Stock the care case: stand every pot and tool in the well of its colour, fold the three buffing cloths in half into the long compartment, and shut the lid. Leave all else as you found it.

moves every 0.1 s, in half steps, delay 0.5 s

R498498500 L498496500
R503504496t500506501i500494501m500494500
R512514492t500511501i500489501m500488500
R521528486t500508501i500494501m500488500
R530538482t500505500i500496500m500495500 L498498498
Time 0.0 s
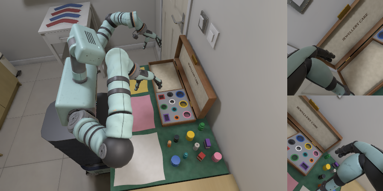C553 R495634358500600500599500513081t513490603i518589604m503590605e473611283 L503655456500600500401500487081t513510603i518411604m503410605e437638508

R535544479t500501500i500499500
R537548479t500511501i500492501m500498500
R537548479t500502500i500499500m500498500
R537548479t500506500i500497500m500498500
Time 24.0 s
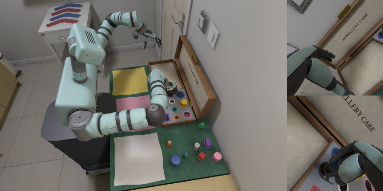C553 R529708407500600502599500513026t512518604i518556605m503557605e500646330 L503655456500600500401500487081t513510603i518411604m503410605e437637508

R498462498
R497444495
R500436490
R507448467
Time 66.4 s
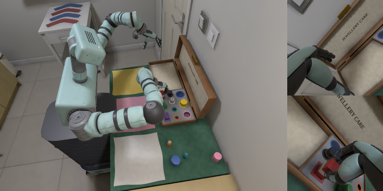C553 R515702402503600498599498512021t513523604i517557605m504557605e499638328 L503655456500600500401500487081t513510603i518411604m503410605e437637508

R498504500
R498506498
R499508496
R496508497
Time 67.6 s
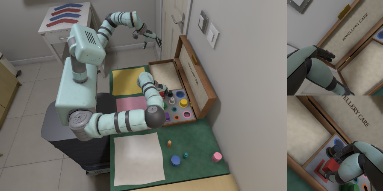C553 R515706402501600502599498516021t513523604i517557605m504557605e500641326 L503655456500600500401500487081t513510603i518411604m503410605e437638508

hold
Rt500509498i500493498m499497499
Rt500503500i500498500m500499500
Rt500499500i500501500m500501500
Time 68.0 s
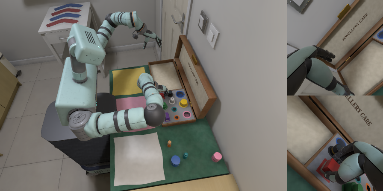C553 R515708402501600502599498516021t513523604i517557605m504557605e500640327 L503655456500600500401500487081t513510603i518411604m503410605e437637508

Rt500499500i500502500
Rt500498500i500502500m500502500
Rt500498500i500502500m500503500
Rt500495500i500504500m500505500
Rm500503500
Rm500502500
hold
R498494498
R498480498
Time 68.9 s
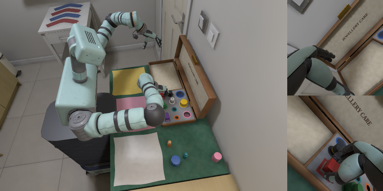C553 R515708402501600502599498516027t513520604i518559605m504559605e500640327 L503655456500600500401500487081t513510603i518411604m503410605e437637508

R498464498
R498446498
R500436492
R504448470500504500500
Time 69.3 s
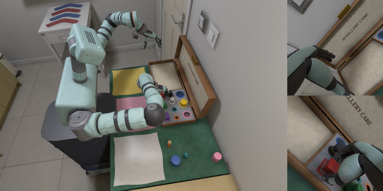C553 R515708402501600502599498516034t513516604i518563605m504563605e500640327 L503655456500600500401500487081t513510603i518411604m503410605e437637508

R511464445500506500500
R517480430500508500500
R518492424498508500500
R516498424498508502500
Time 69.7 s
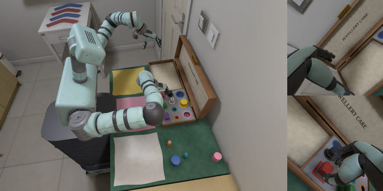C553 R515701402502600502599498516034t513516604i518563605m504563605e499635326 L503655456500600500401500487081t513510603i518411604m503410605e437637508

R516498424500510502500
R516498424500510500500
R516498424498510500500
R518496424498510502500
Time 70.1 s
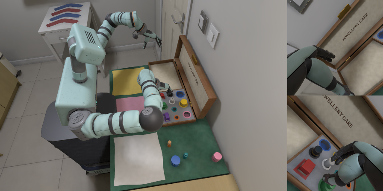C553 R517693392502600503599498512034t513516604i518563605m504563605e497630315 L503655456500600500401500487081t513510603i518411604m503410605e437637508

R518496424498508502500
R516498424498508500500
R516498424500508500500
R518498424500510500500
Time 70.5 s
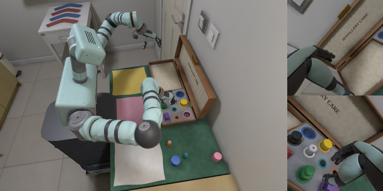C553 R521693375501600502600498505034t513516604i518563605m504563605e493630300 L503655456500600500401500487081t513510603i518411604m503410605e437637509

R518496424498510500500
R516496426498510500500
R516498426500508500500
R518498424500508502500
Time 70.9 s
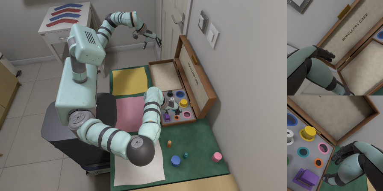C553 R526693359501600501600499499034t513516604i518563605m504563605e487630287 L503655456500600500401500487081t513510603i518411604m503410605e437637509

R518496424498510502500
R516496426498510500500
R516498426500510500500
R516500426500510500500
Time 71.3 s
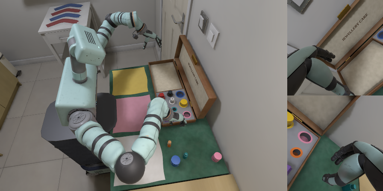C553 R530693342501600501600499491034t513516604i518563605m504563605e478631276 L503655456500600500401500487081t513510603i518411604m503410605e437637508

R517504430498510500500
R513526446
R507552467
R501560486
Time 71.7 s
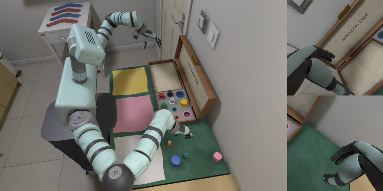C553 R534693325500600501599500485034t513516604i518563605m504563605e470632267 L503655456500600500401500487081t513510603i518411604m503410605e437637508

R498554498
R498540500
R496528499
R496512501
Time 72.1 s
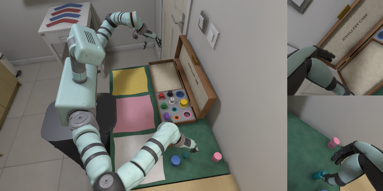C553 R538696311500600500598500479034t513516604i518563605m504563605e464634263 L503655456500600500401500487081t513510603i518411604m503410605e437637508

hold
hold
hold
hold
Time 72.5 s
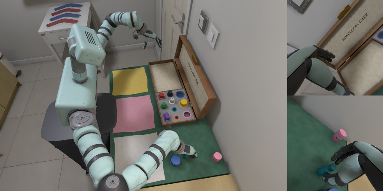C553 R539709308500600500598500479034t513516604i518563605m504563605e466638263 L503655456500600500401500487081t513510603i518411604m503410605e437637508

R500496502
hold
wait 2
Rt500506500i500495500m500495500
hold
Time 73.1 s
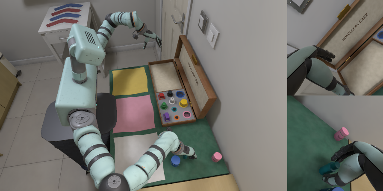C553 R538711309500600500598500479034t513516604i518563605m504563605e467639263 L503655456500600500401500487081t513510603i518411604m503410605e437637508

Ri500495500m500495500
Rt500504500i500494500m500495500
Rt500504500i500494500m500495500
Rt500504500i500494500m500495500
Rt500504500i500494500m500495500
Rt500499500i500499500m500495500
